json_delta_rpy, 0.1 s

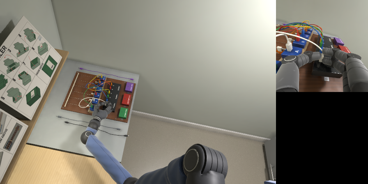R 595 -795 66, -11 -95 -31, -98 4 22, 1, tips 0 -13 160, 15 9 160, -15 11 162. Base. Camera 391 41 1557, -1 -56 -83, -98 -16 12

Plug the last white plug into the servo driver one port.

{"arm": {"thumb": {"thumb_x": 0.0, "thumb_y": 3.0, "thumb_z": -3.0}, "index": {"index_x": 0.0, "index_y": -3.0, "index_z": -2.0}, "middle": {"middle_x": 0.0, "middle_y": -4.0, "middle_z": -2.0}}}
